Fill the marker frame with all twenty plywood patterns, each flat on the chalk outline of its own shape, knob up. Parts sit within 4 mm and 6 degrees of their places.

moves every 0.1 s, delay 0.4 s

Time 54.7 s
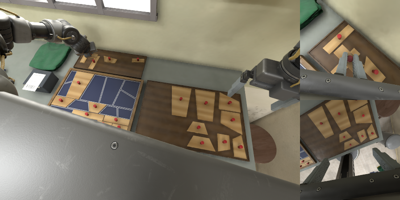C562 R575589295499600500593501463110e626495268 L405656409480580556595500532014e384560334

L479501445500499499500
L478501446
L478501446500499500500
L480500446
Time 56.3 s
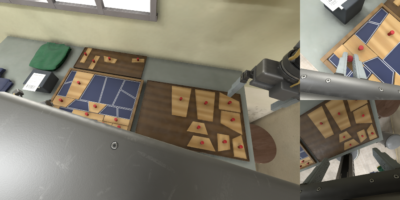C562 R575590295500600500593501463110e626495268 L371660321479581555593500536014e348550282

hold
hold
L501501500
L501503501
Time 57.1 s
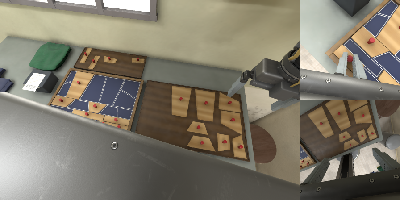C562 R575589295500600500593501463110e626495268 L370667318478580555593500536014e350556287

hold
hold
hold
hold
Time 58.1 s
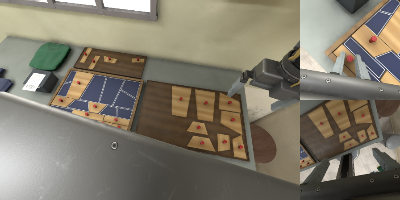C562 R575589295500600500593500463110e626495268 L370668318479581555593500536025e351557287

L517494542495494498500
L517498546495494497500
L517500547494493497500
L518500548494493497500
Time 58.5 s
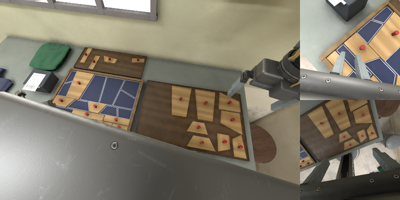C562 R575589295500600500593500463110e626495269 L373661327477583551591500541025e349549284

L520500549494493497500e520531537
L520500548494493497500
L520501549494493497500
L520500550494493497500
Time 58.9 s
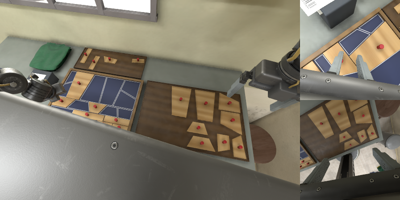C562 R575590295500600500593500463110e626495268 L382660348477588542587499550033e354557295

L521501549494493497500
L521500549495493497500e536514541
L521500549495493497500e539509541
L520499550496493496500
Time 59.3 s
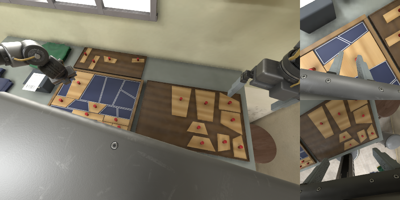C562 R575589295500600500593500463110e626495268 L390660369477592532581499559033e364567311

L520500550496493496500
L519501548496493496500
L518505543496494497500
L515508536497495497500e559499531
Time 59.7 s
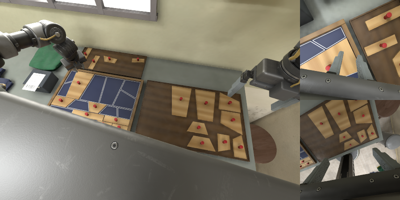C562 R575589295500600500593500463110e626494268 L398660390480595523574500567033e380572328

L511512525499497498500
L504511514500498499500
L500509505
hold
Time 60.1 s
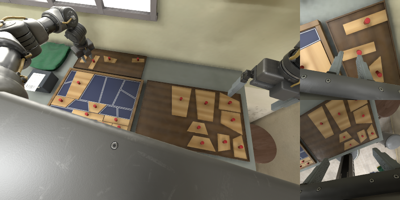C562 R575589295500600500593500463110e626494268 L406661406483597515568500573033e397573339

L499501500
hold
L500502500
L500509500
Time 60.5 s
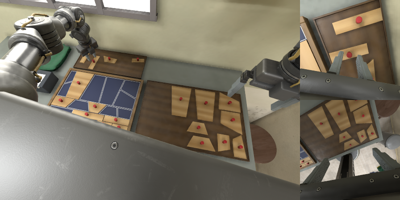C562 R575589295500600500593500463110e626495268 L408665412485598514566500575033e414575346

L500516500500500501493
L500518500
L500514500500500500476
hold
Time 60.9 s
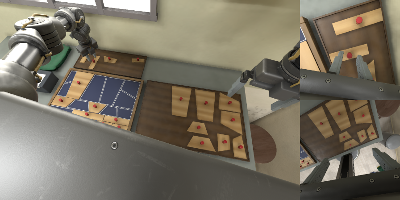C562 R575589295500600500593501463110e626495268 L407666412485598514567500575033e413575346

hold
hold
L500500500500500500494
hold
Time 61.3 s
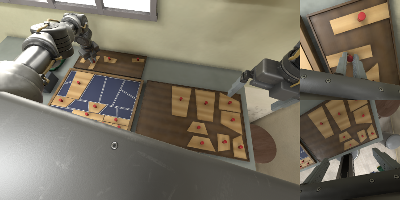C562 R575589295500600500593501463110e626495268 L407672411484598514566500575015e421579346

hold
L500490500
L500480498500499500500
L500470488500495500500
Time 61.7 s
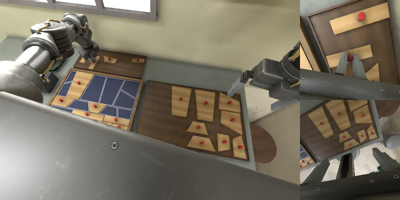C562 R575589295500600500593500463110e626495268 L408672412484598514567500575015e421579346

L502467476500491500500
L502473462500489500500
L503485452500488499500e455494479
L504495446499486499500e462492480
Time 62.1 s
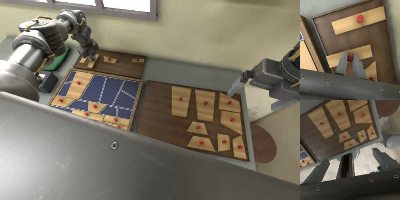C562 R575590295499600500593501463110e626495268 L408667411484598514566500576015e415577345

L505499444499485499500e470485485
L505501444499484500500e477485488
L504501443498484500500e481483490
L504501443498482499500e484485491
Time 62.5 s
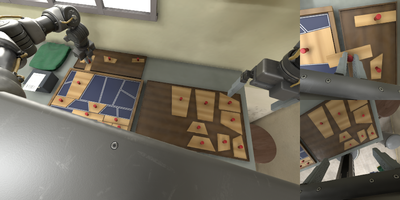C562 R575589295499600500593501463110e626495268 L409657395482598512553499585015e394572338

L504501444499481499500e487483493
L505501444499480499500e492483496
L505501444499478500500e494484498
L505501444498476500500e497490499
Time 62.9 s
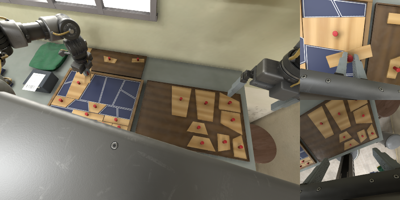C562 R575589295500600500593500463110e626495268 L411657369480598507529499596015e381564331

L505500444498475500500e497492499
L504500444499473500500e496497497
L504501444499471500500e494502495
L504502445499468499500e494504493
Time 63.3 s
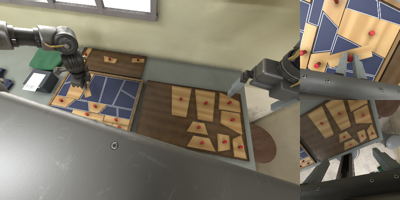C562 R575589295500600500593500463110e626495268 L413658345479598501498499600015e378558330

L504504447499467499500e493508491
L504511455499467500500
L503518464499470500500
L502521479500479500500
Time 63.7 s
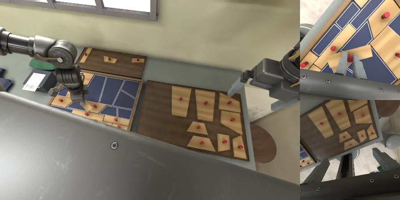C562 R575589295500600500593501463110e626495268 L414658325481598493463499593015e377558328

L501519492500489500500
L500512499
hold
hold
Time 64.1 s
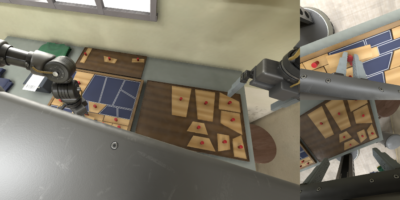C562 R575590295500600500593501463110e626495268 L416663308486598485427500568015e374563325

hold
L500501500
L500503500500500499500
L500505500
L500506500
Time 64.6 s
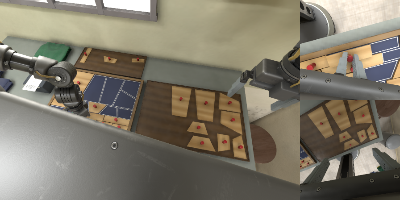C562 R575590295500600500593501463110e626495268 L416667307487598484423500564015e374566324

L500505499
L500503499500500500511
L500501500
hold
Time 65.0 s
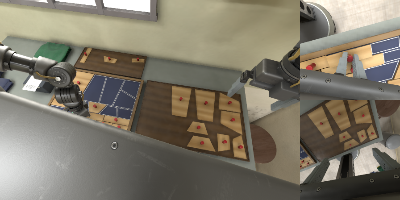C562 R575590295500600500593500463110e626495268 L416669307488598484423500563015e374567324

hold
hold
hold
L500489500
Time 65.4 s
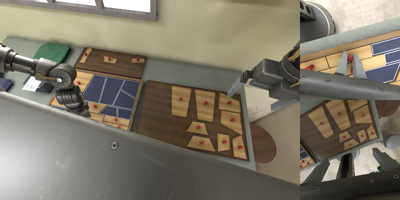C562 R575590295500600500593501463110e626495268 L416670307487598484423500564025e374567324

L502479503501499500500
L511476517502497499500
L520479532503495498507
L526487543504494497500
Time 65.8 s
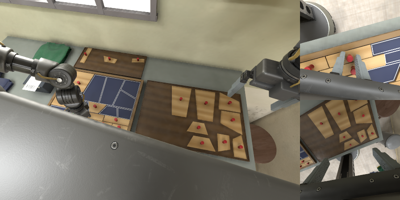C562 R575590295500600500593500463110e626495268 L416669307488598484423500563026e374566324

L528495546504494497500
L529500547504494497500
L528500547504495497500
L528500547505495498500e523497519
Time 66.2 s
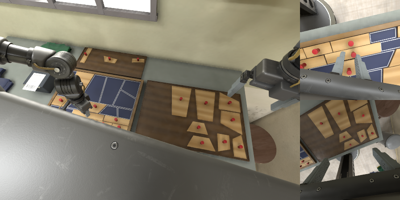C562 R575589295500600500593500463110e626495268 L421660316490599487420500559026e375562326

L528500546505494498500e526497519
L529500547505494498500e527499518
L529499547505494497500e525501515
L528500547505494497500e527501515
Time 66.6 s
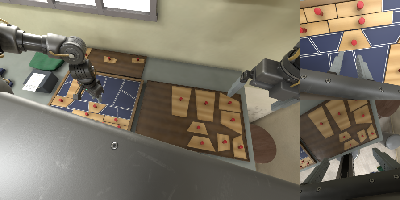C562 R575589295500600500593500463110e626495268 L435660338496600493415500552033e386561335

L529500548505494498500
L528500546505495498500
L528499547505494498500
L528500547505494498500
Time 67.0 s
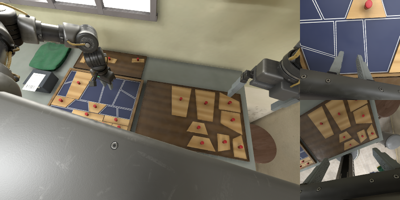C562 R575589295500600500593500463110e626495268 L447660358500600499410500544033e397561342

L529500547506494498500e536501512
L528500547506494498500
L528499548506495499500
L528500546505495499500
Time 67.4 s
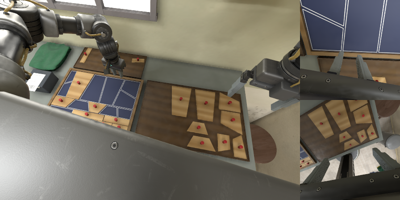C562 R575589295500600500593500463110e626495268 L459660378502600505407500536033e410562348

L529501547505494499500
L527504545505494499500
L524507541505495499500
L516511529505496500500
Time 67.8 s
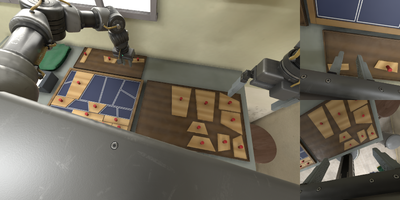C562 R575589295500600500593500463110e626494268 L471660398504599513404500529033e428564352

L509514516504497500500
L503510507
hold
hold
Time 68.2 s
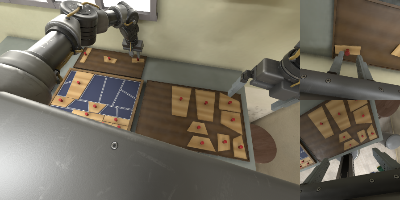C562 R575589295500600500593500463110e626494268 L481662414504598519402500521033e452570350

hold
L500508499
L499515499500500500494
L499518499
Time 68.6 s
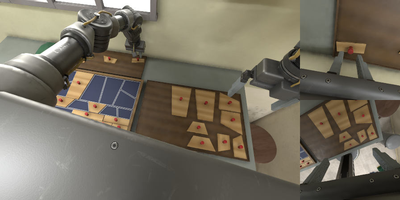C562 R575589295500600500593500463110e626494268 L482665415504598520402500520033e457572349

L500515500500500500481
Le511508494
hold
hold
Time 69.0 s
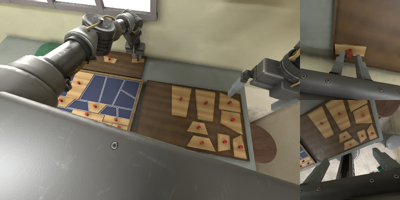C562 R575589295500600500593501463110e626494268 L481670415504598520402500520027e461577347

L500501500500500500494
hold
hold
hold
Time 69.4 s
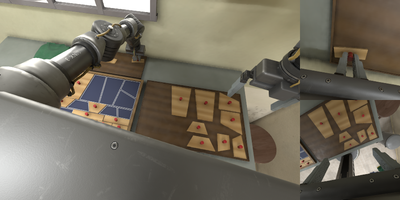C562 R575590295499600500593501463110e626495268 L481672415504598520402500520015e463579346

hold
L500491501e494494503
L499482500e484490507
L489474498e458487512
L476471495499501500500e439488511
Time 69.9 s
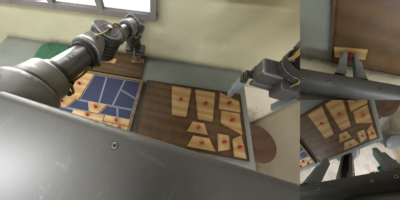C562 R575590295500600500593501463110e626495268 L482672415504598521402500520015e463579346

L463471496500502500500
L453482493
L445492490500502500500
L443498486499502499500
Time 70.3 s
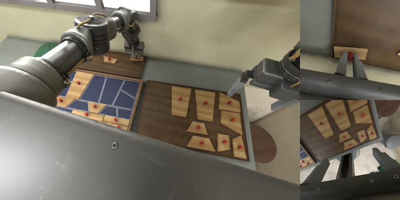C562 R575590295499600500593501463110e625495268 L477663415504598521402499520015e447574350

L444499484499502499500
L444500481
L445501477500502500500
L447500474500502500500e446495476
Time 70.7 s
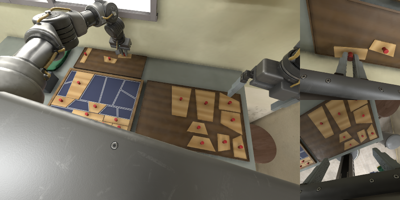C562 R575589295499600500593501463110e626495268 L459658412504598521403499523015e427572349

L449500470e449493474
L453500467499502500500e452492471
L455500464e454491468
L457500460500502500500
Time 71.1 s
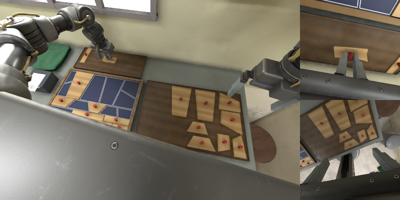C562 R575589295499600500593501463110e626495268 L436658403505598521403500525015e403572342

L461500456
L465500453500502500500
L468499450
L473499449499502499500
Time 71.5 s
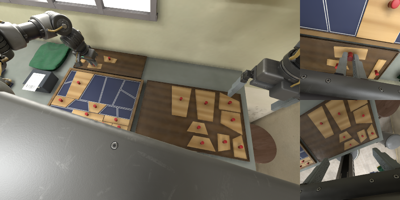C562 R575589295499600500593501463110e626495268 L414657387505598520404499528015e377568326

L477500446
L482500445
L485500443500502500500
L488500442
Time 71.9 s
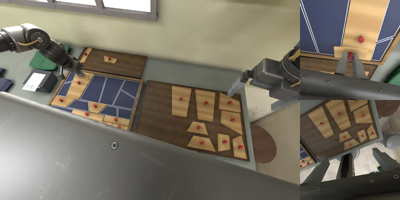C562 R575589295500600500593501463110e626495268 L401657369505598521404499530015e365564314

L491500442500502500500
L494501442
L496505443499502499500
L499512447
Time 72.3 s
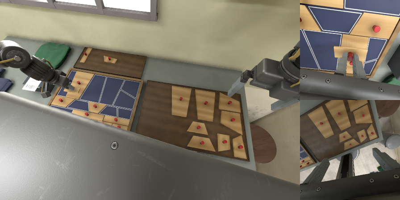C562 R575589295500600500593500463110e626495268 L393657343506598520405499532015e353553293

L500518457500502500500
L500522476
L500519492
L500512499
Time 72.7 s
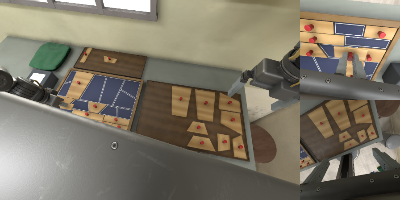C562 R575589295500600500593501463110e626495268 L391660320507598519406500534015e349545284

hold
hold
hold
hold
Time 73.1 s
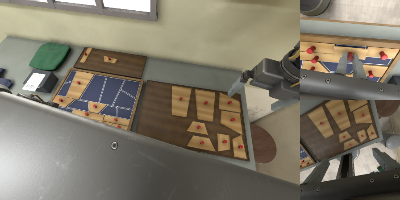C562 R575589295500600500593500463110e626495268 L391667313507598519406500535015e349548285

L500501500
L500502500
L500504500
L500506500
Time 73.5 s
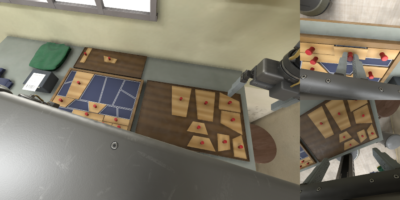C562 R575589295500600500593501463110e626495268 L391667313507598519406500535015e349548285

L500505500
L500503500500500500511
hold
hold
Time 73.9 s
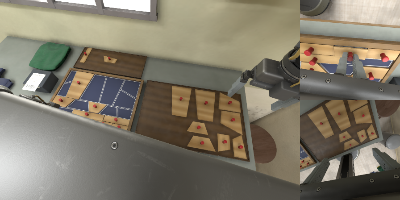C562 R575589295500600500593500463110e626495268 L391669313507598519406500535015e350549286

hold
hold
hold
L500491500
